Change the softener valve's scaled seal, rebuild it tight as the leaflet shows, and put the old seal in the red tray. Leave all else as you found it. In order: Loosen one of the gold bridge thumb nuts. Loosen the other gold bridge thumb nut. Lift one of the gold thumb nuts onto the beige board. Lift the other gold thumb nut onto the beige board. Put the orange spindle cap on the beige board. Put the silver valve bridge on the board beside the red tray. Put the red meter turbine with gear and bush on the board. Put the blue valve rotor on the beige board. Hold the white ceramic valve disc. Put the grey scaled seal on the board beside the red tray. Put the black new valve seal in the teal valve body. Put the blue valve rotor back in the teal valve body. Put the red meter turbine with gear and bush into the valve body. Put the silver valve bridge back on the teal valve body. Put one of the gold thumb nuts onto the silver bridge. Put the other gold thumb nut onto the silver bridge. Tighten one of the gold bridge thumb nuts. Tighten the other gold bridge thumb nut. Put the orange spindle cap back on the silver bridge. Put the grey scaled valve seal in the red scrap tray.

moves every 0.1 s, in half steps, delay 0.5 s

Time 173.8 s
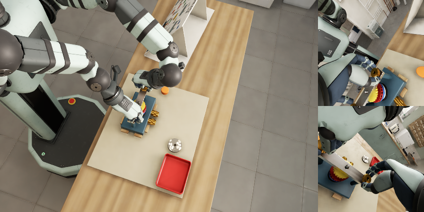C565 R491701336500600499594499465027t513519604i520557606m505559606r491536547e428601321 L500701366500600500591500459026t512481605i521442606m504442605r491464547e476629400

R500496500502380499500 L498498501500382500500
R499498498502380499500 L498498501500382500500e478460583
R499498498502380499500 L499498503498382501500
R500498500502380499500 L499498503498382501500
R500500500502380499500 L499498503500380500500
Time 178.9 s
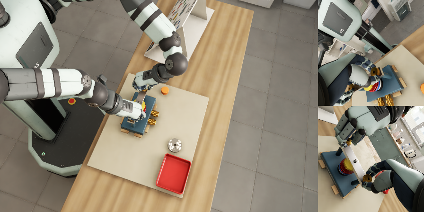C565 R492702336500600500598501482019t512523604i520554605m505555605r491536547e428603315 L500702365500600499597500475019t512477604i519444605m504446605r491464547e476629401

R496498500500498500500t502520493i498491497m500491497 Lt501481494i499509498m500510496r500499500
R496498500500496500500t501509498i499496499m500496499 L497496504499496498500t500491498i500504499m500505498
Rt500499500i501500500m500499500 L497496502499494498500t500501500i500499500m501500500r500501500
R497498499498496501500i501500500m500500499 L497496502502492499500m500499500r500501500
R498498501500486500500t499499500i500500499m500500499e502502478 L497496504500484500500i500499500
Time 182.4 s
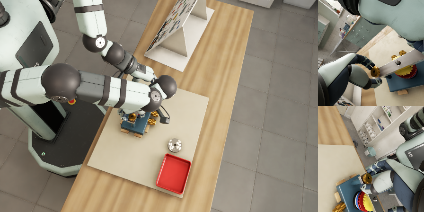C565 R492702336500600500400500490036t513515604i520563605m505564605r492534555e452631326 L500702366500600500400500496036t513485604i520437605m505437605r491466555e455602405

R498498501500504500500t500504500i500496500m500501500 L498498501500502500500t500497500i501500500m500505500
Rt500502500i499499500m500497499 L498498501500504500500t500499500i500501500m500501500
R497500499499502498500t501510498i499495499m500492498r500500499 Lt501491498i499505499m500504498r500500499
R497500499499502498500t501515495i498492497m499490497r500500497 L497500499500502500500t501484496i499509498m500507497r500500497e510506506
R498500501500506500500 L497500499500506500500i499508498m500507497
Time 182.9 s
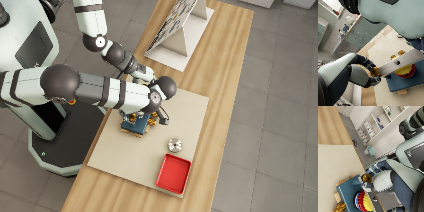C565 R491702336500600500400500493023t513521604i520557605m505558606r492534555e451631325 L500702366500600500400500499024t513480604i520443605m505444605r491466555e456602405

R498500501500516500500t502516495i499491498m500490497 L497498499500516500500t501485496i499509498m500509497
R498498501500534500500t502517495m500489497r500500498 L497498499500534500500r500500498
R497498502500564500500t502518494i499489497m500488496r500500498 L497498499500564500500t501484495r500500498
R498500501500586500500t502521493i498488496m499487495r500500498 L497498499499586498500t502482494i499510497m499510496r500500498e530500589
R499500503500598500500t502521492r500500498 L497498499497598499500t502480493i499512496m499511495r500500498e524504587
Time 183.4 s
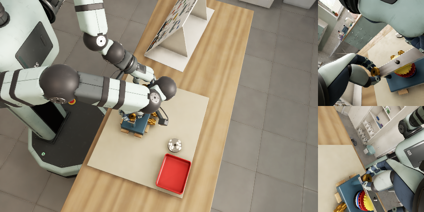C565 R492702335501600500400501495020t513524604i520555605m505557605r492534553e451631324 L500702366500600500400500501020t513478604i520444605m505446605r491466553e457602407

R499498503500602500500r500501498 L497498499498602501500r500499498
R499498503500608500500r500501498 L496498497500610500500r500499498
R499500503499616498500 L496498497499616498500t503479493r500499498
R499498503499618498500 L496496500497618499500
R499498503500618500500t499521492m500489496r500501499e438460443 L496496500497620499500
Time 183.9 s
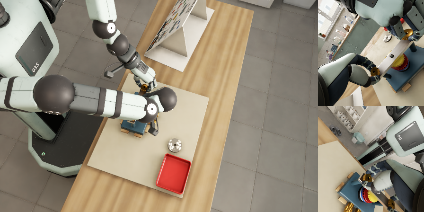C565 R492702335500600500411500546019t513525604i521555605m505557606r492534550e448628312 L500702366500600500414500551019t513477604i520444606m505446605r491466550e462602424

R499498503500618500500 L496498500499620498500r500499499
R499498503497618499500 L496498500499620498500
R499498503497618499500 L496496500499618498500
R499498503499618498500 L495496503500618500500
R499500503499616498500e494466550 L495496503500616500500
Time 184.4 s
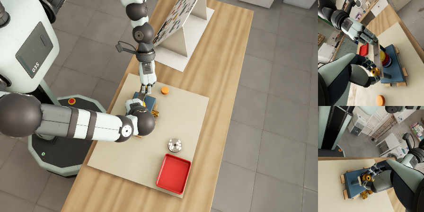C565 R491702335500600500495500600019t515524604i521555605m505556605r492535548e433616295 L500703366500600500500500600019t512477604i521445605m504446605r491465548e472612436

R499500503497614499500e514478561 L496496505500614500500
R498500501497610499500e528488574 L496496505502608499500
R499500498497606499500 L497496504502604499500
R497498499497596499500t502521493i498492498m500491497 L497496504500594500500
R497498499499584498500t502523492i498491497m500490496 L497496504500582500500
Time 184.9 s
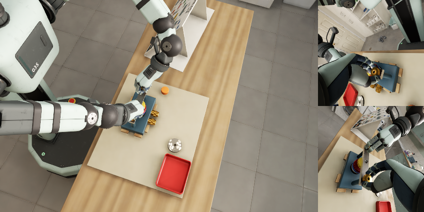C565 R491702335500600500586500551019t513523604i520554605m505556605r492536547e424606298 L500702365500600499589500545019t513477604i521445605m504447605r491464547e478623417

R497498499500556500500i498490497 L497496504502554499500
R497498499500526500500t501519494i498491497m500491496 L497496504502522499500
Rt501517495i499492498m500492497
Rt501519494i498491497m500491497
Rt502521493m500490496 Lt502480493i497511497
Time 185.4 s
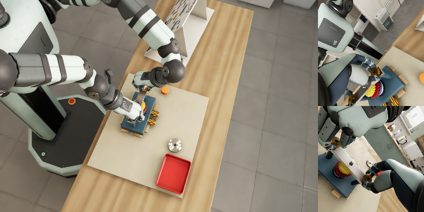C565 R491702336500600500592500460019t512523604i520554605m505556606r492536547e430603322 L500702365499600499588500453019t513477604i521445605m504446605r491464547e475630397

Rt501510498i499496499m500495499 Lt501490497i499505498m500505498
R496498497500498500500t500499500i501500500m500499500 Lt500501500i501500500m500500501
R496498497500496500500i500501500m500501500 L497496504499494498500i501500500m500499500
Li500499500
R497498499500490500500t499500500i499501500m500501500 L498496501500488500500t501500500m500499499
R498496501500480500500t499499500i500501500m500502500 L498496501500480500500t500501500i500498500m500499500
R498494501501456502500t499495500i500505500m500505500r500500501 L497494502500456500500t500504500i500495500m500494500r500500501
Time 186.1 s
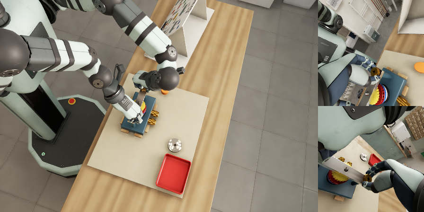C565 R492702336501600500583499444020t512523605i520554605m505557606r492536547e431604325 L500702365499600500579500438020t513478604i521444605m504446605r491464547e473630395

R497494502501428502500t500493500i500507500m500506500r500499504 L497492502500428500500t500506500i499493500m501491499r500501504
R497494499502408499500t500495500r500498505 L498494501500408500500i499495500m501493499r500501504
R498496501502400499500t501498500r500498506e470508407 L497496499501400502500t500502500m501497500r500501505
R498496501503394501500 L497496499501394502500r500501504
R499494503502388499500r500500503 L499496503500390500500r500501504
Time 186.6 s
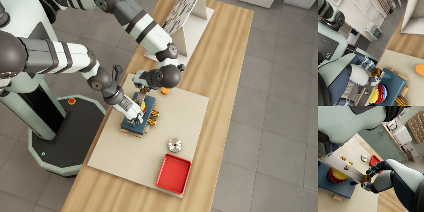C565 R492702336500600500589500454025t512520605i520557605m505559606r492536547e429603320 L500702366500600499586500449025t513480604i521442605m504443606r491464547e475629399

R498496501502382499500 L499498503500384500500
R500498500502380499500 L498498501500382500500
R500500500502380499500 L498498501498382501500
R499500498502380499500 L499498503498382501500
R499498498500382500500 L499500503500382500500
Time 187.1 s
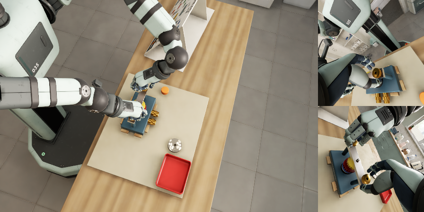C565 R492701336500600500592501539036t513515605i520564605m505564606r492534554e423606296 L500701366500600500594500535036t513485604i520436605m505436605r491466553e478621419

R497500499500382500500 L498498501500382500500e465464515
R497500499501382502500 L497498499500384500500
R497500499501384502500 L498498501500384500500e466466452
R496500497500388500500 L500500500502388499500e484484443
R495500498500394500500 L499500498502392499500e493498426
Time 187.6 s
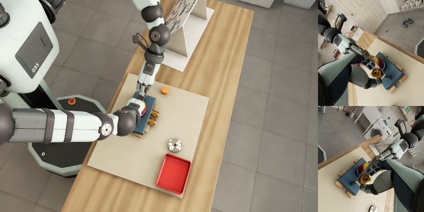C565 R492701335501600500506500600036t513515605i520564605m505564606r492534555e434617296 L500701366499600500511500599036t512485604i520436605m505436605r491466555e470609435

R496502500500398500500 L497502499500396500500
R498504501500410500500 L496504498500408500500
R497506499500424500500 L495506496500422500500
R497506499500456500500 L496506497500452500500
R497502502500484500500
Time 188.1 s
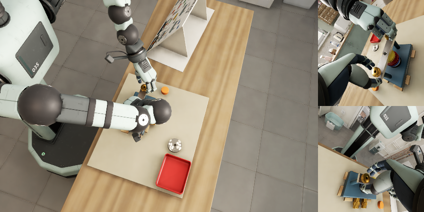C565 R492701335501600500415500553036t513515605i520564605m505564606r492534555e448628314 L500701367499600500419499559036t512485604i520436605m505436605r491466555e463603425

hold
hold
L497500499
hold
hold
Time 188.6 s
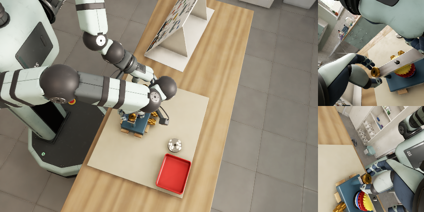C565 R492702335500600500400500491036t513515605i520564605m505564606r492534555e451631326 L500702366500600499400500497036t512485604i520436605m505436605r491466555e458603407

L497500499
hold
hold
hold
R497500499t500504500i500496500m501496500 Lt500497500i500503500m500503500
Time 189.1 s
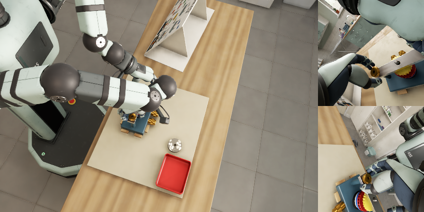C565 R492702336500600500400500491036t513515605i520564605m505564606r492534555e451631326 L500702366500600499400500497036t512485604i520436605m505436605r491466555e458603407

R497500499500502500500t500506500i500494500m501494500 L498498501500502500500t500495500i500505500m500505500
R497498499500504500500m500494500 Lt500495500i500505500m500505500
Rt500505500i500494500m500494500 L498498501502502499500t500495500i500505500m500505500
R497498502499502498500t500505500i500494500m500498499 L498498501502504499500t500496500i500505500m500505500
R498500501499502498500t500505500i500494500m500499499 Lt500496500i500505500m500505500
R498500501500502500500t500503499i499497499m500496498 L498498501498502501500t500501500i499500500m500503500
R498500501500504500500t501511496i498493497m500491497r500500498 L498500501498502501500t501492498i499504499m500504498
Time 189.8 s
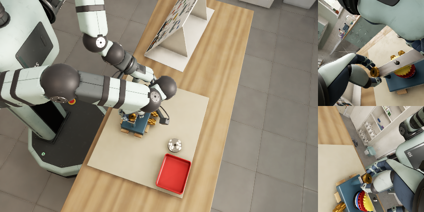C565 R492702335500600500400500492027t513520605i520559606m506559606r492534555e451631325 L500702366500600499400500498028t513481605i520441605m505440605r491466555e458603407

Rt502519493i498490496m499488496 L497500499500504500500t501483495i499509498m500507497r500500498
R498498501500504500500t502520493i498488496m499487496r500500497 L497498499500506500500t502480494i499510497m500508496
R498498501500512500500t502521493 L498498501499512498500t501485495i499508497m500507497r500500498
R498498501500526500500r500500498 L498498501499526498500r500500498
R498498501500554500500r500500498 L498498501500554500500r500500498
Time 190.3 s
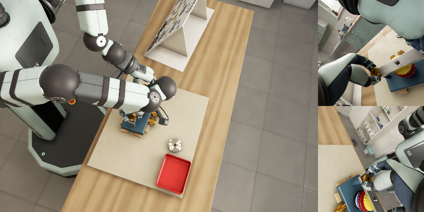C565 R492702335500600500400500495021t513523604i520556606m506558605r492534555e451631325 L500702366500600499400500500022t513479605i520443606m505444606r491466555e458603408

R499498503500582500500m500488495r500500498 L498498501500580500500r500500498
R499498503499598498500 L497498499499596498500e521500587
R499498503499604498500r500501498 L497496499499606498500t501486496i499508498r500500498e514502573
R499498503500610500500 L497496499499612498500
R499498503500616500500 L496496497497616499500t501484495i498509498m499508497r500499498
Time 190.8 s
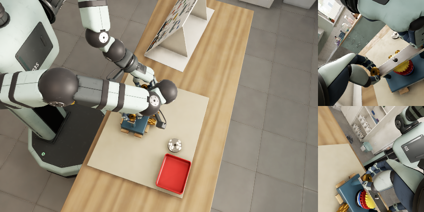C565 R492702335500600500401500517019t513524604i520555605m505557606r492534551e451631320 L500703366500600500403500523020t513477604i520444605m506445605r491466552e460603414

R499498503500620500500i498488496r500501498 L497496499497618499500t502486496i499508498m499507497r500499498
R499498503499620498500 L497496499499620498500t502483495i499509498m500508497
R499498503499618498500e438464452 L496496497499620498500t502481494i499510497m500509497r500499499
R499498503499618498500 L496496497499620498500t502479493i498511497m500510496r500499499
R499498503500620500500t499522492m499490497 L496496500500620500500r500499499
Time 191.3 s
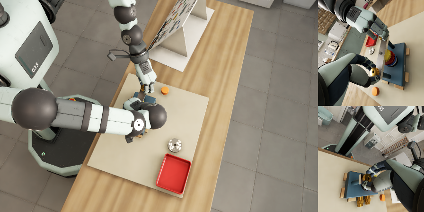C565 R491702335500600500459500591019t514524604i520555605m505556605r492535549e441622302 L500703366500600500464500593020t512477604i520444605m505445605r491466549e467607435

R499498503500620500500 L497496502500618500500
R499498503499616498500 L497496502500614500500m500509496
R499498503497612499500e508466567 L497496502500610500500
R500498500497608499500 L497496502500606500500
R500498500497604499500 L497496502500604500500
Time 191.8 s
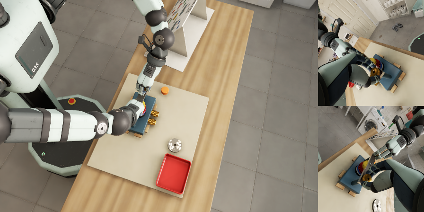C565 R491702335499600500562501578019t514523604i520554605m505555605r492536547e425611292 L500703366500600500567500574020t513477604i520445605m505445605r491464547e476617426

R497498499497600499500e530492614 L497496502499598498500
R497498499499588498500 L497496502501586497500
R496498497499566498500 L497496502502564499500
R496498497499534498500 L497496502502532499500
hold
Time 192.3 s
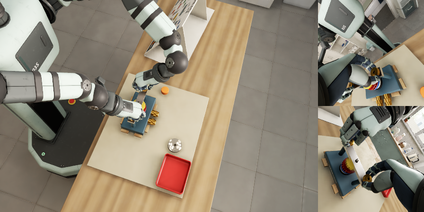C565 R492702336500600500599500489019t512523604i520554605m504556606r492536547e427602312 L500702365500600499598500482019t513477604i520444605m505445605r491464547e478628405

hold
Rt501519494i499491498m500491497 Lt501482494i499509497m500508497
R496498497501498502500t500508498i499496499m500496499 L497496502500496500500t500492498i500504499m500503499
R496498497501496502500t500499500i499500500m500501500 Lt500501500i500499500m500499500
R496498497500494500500i500501500 L497496502500494500500
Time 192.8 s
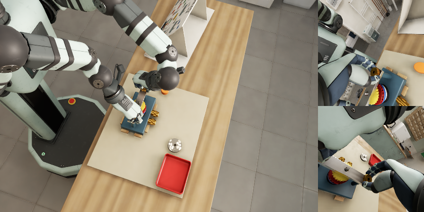C565 R492702336501600500583499444019t512523604i520554605m504556606r492536547e431603327 L500702365500600500579500438020t513477604i520445605m505445605r491464547e473630395

R497496499500486500500m500501500 L497494502500486500500
R497494499500474500500t499500500i500501500m500501500 L497494499500474500500t501500500i500499500m500499500
R498494501501446502500t499498500i500502500m500502500 L497494499500446500500t500501500i500497500m500498500
R497494502501418502500t500494500i500506500m500505500r500499502 L498494501500418500500t500505500i500494500m500494500r500501502
R497494499502404499500t500494500i500507500m500506500r500499504e472508389 L498494501500404500500t500507500i500494500m500494500r500501504
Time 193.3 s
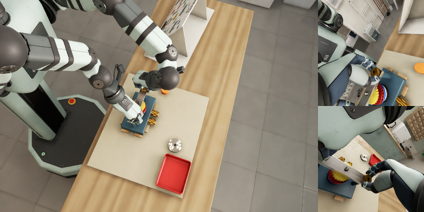C565 R492702336501600500584499446023t513521605i520556605m504557606r492536547e431603327 L500702366500600500581500441023t512479604i520443606m505444605r491464547e474630395

R498496501502398499500i500505500r500499504 L498494501500398500500t500505500r500501504
R498496501503392501500m501502499r500499505 L497496502500392500500t500502500r500501505
R498496501503384501500r500499504 L497498502498386501500r500501504
R498498501503380498500t501500500r500499503 L498498501498384501500r500501504e487460588
R500498500503380498500r500500502 L499498503500382500500
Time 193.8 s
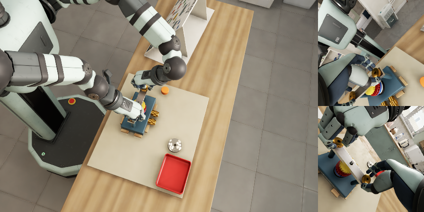C565 R492701336500600499600500498033t512516605i520561605m504562606r492535549e425602309 L500701366500600500600500494033t512483604i520438606m505438605r491465549e478627407

R500498500502378499500 L499498503500382500500
R500500500500380500500 L498498501498382501500
R498500501500382500500 L498498501500382500500
R497500499500382500500 L498498501500382500500
R496500497500382500500 L498498501500382500500
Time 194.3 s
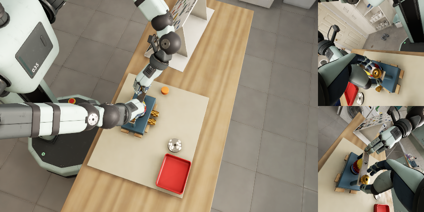C565 R492701335500600500551500586036t513515605i520564605m505564605r492534555e426612291 L500701366500600500555500584037t512486604i520436606m505437605r491466555e475615429

R496500497501386502500 L500500500500386500500e473474449
R496500497501390502500 L499500498500390500500e480486428
R497500499500394500500 L499500498500394500500
R496502500500402500500 L497502499502400499500
R495506498500416500500 L496506497502412499500
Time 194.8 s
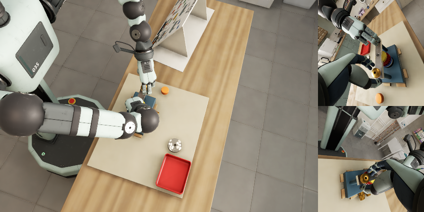C565 R492701336501600500445501584036t513515605i520564605m505564605r492534555e443623304 L500701366499600500450499587037t512486604i520436606m505437605r491466555e465604433

R496506500500436500500 L496508497500434500500
R498504501500466500500 L498506497500464500500
hold
L498500501
hold
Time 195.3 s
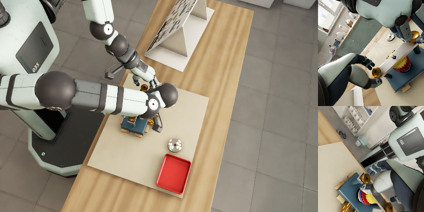C565 R492701335500600500400500505036t513515605i520564605m505564605r492534555e451631323 L500702367500600500401500512037t512486604i520436606m505437605r491466555e456601410

R496498500
hold
L498498501
hold
hold
R498498501500502500500t500502500i500498500m500499500 Lt500499500i500502500m500501500
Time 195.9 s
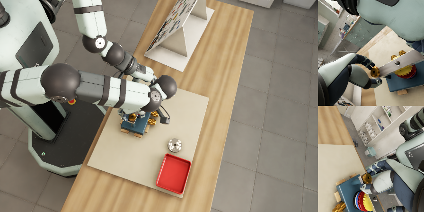C565 R492702336500600500400500490036t513515605i520564605m505564605r492534555e452631326 L500702366500600500400500496037t512486604i520436606m505437605r491466555e455602404

Rt500505500i500495500m500496500 L497498502500502500500t500495500i500505500m500505500
R496500500500502500500t500505500i500494500m500495500 L498498501500504500500i500506500
R496500500499504498500t500505500i500494500m500495500 L498498501t500495500i500506500m500505500
Rt500505500i500494500m500495500 L498500501500502500500t500496500i500506500m500505500
R498498501500502500500t500505500i500494500m500495500 L496500500500504500500t500496500i500506500m500505500
R498498501500502500500t500505500i499499500m500501500 Lt500496500i500501500m500505500
R498500501500504500500t500503499i499496499m500498499 L498500501500502500500t500498499i499504499m500502499
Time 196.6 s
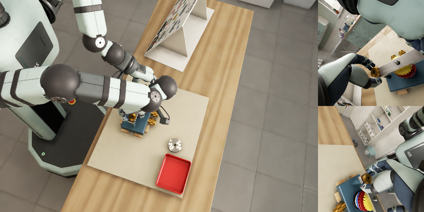C565 R492702335500600500400500492029t513518605i520559606m505561605r492534555e452631326 L500702366500600500400500498029t512482604i520440606m505440605r491466555e455602405

Rt500508498i499493498m500494498r500500499 L498500501500502500500t501492498i499508498m500504498r500500499
R498498501500504500500t501514496i498489497m499490497r500500497 L496498500500504500500t501485496i499510497m500507497r500500497
R498498501500512500500t501514496i498490497 L496498500500514500500t501488497i499508498m500505498
R498498501500526500500t501515495i498490497 L497498499500528500500t501488497i499509497
R499498503499554498500m500491497r500500498 L497498499498554501500t501487496i498510497m499506497r500500498e531500563
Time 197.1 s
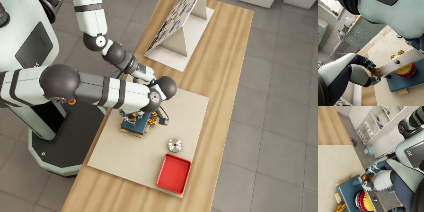C565 R492702335500600500400500495022t513523605i520556606m505559606r492534555e451631325 L500702366500600500400500500022t512479605i520444606m505445606r491466555e455602406

R499498503499580498500r500500498 L497498499497580499500t502485496i498511497m499507497r500500498
R499498503500596500500r500500498 L497498499497596499500m500508497r500500498e527502588
R499498503500602500500 L497496499499602498500r500500498
R499498503501608497500r500500498 L496496500499608498500r500499498
R500498504499614498500 L496498500497614499500
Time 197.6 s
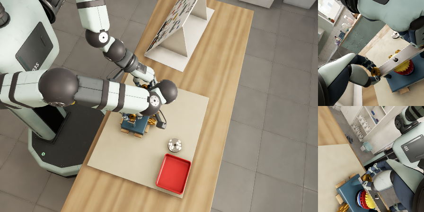C565 R492702335500600499401500517019t513524604i520555606m505558605r492534552e451631321 L500702366500600500403500523020t512477604i520444606m505445605r491466552e458601413

R500498504500618500500 L496496500497618499500
R500498504499620498500t499515495r500501498e436462435 L496496500500622500500r500499498
R501496502499620498500 L496496500500620500500
R501496502499620498500 L496496500500620500500
R501498502499620498500 L495496503498620501500
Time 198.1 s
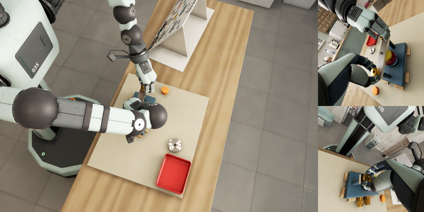C565 R491702335500600499456500590019t514524604i520555606m505557605r492534549e441622303 L500703366500600500461500592020t512477604i520444606m505445605r491466549e467606435

R501498502499620498500t498517495m500494498r500501500 L495496503498620501500
R501498502499616498500 L496496505500616500500
R500498500497612499500e507466565 L496496505501610497500t504484495r500499500
R500498500497608499500 L497496504502606499500
R499498498497606499500e529478608 L497496504502604499500
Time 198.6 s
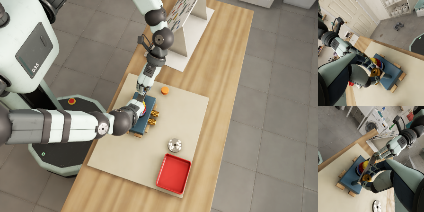C565 R491702335499600500560501580019t514522604i520553605m505555605r492535547e425612292 L500702365500600500565500576020t512478604i520445606m505446605r491465547e476617427

R499498498497602499500 L498496505500600500500
R497498499497590499500t503517495i499493498 L498496505502588499500
R496498497497570499500 L498496505502568499500
R496498497499538498500 L499496503502536499500
Rt506516496m499491497 L500496504t499483495m500505498
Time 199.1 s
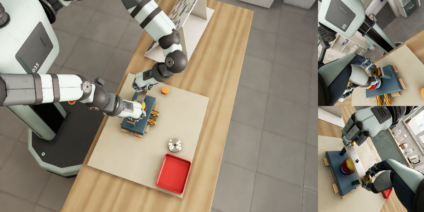C565 R492702336499600500600501491019t511523604i520553605m506556605r492536547e427603311 L500702365500600499599500484020t513478604i520445606m505446605r491464547e477627405

hold
R496498497498502501500t508516495 L500496504501500497500
hold
hold
R496498497501498502500t505511498i498495499m500494498 Lt498489497i499507498m500503498
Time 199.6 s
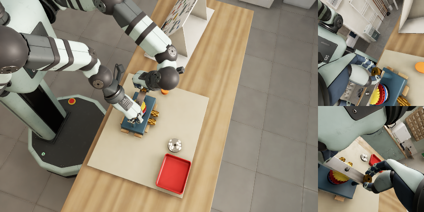C565 R492702337501600500583499444019t509523604i521553605m506557605r492536547e431603327 L500702365499600499579500439020t515478604i520445606m505447605r491464547e473630395

Rt501503500i500499500m500499500 L500496504502496499500t500497500i500502500m500501500
R496498497501498502500t499500500i500500499m500501500 Lt500501500i500499500m500499500
R496498497500496500500t500499500i500501500 L499496503500494500500
R497496499500488500500m500501500 L499494503500484500500t500500499i500499500m500499500
R497494499500474500500t500499500i499501500m500501500 L498494501500472500500t500501500i500499500
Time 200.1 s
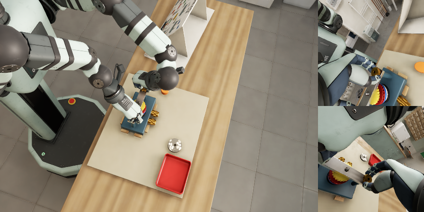C565 R492702337501600500583499444019t510523604i521553606m505557605r492536547e431603327 L500702365500600499579500438020t515478604i520444606m505447605r491464547e473630395

R498494501501452502500t500497500i500503500m500504500 L498492501502452499500t500503500i500496500m500497500
R498494501501432502500t501493499i499510499m500507499r500499503 L497492499502432499500t500507500i500492499m500492499r500501503
R498496501500416500500t502494500m500505500r500499504 L497494499500416500500t499505500i500494499m501492499r500501504
R497498502502410499500t502497500i499505500m500502500r500499505 L498500501500410500500t499502500r500501504
R497502502502420499500r500499505 L498504501500422500500m500498500r500501504
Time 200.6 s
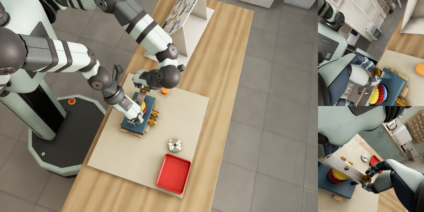C565 R492702336501600500588499453024t510520605i521555606m505559606r492536547e430602324 L500702366499600500585500448024t514481604i520443606m505444606r491464547e475629398

R498506501502436499500t501500500m500499500r500499504 L497506502500438500500t499499500r500501504
R498504501500464500500 L497504502498466501500
R498500501500488500500t501500500
R498500501 L497498502500498500500r500500501
hold
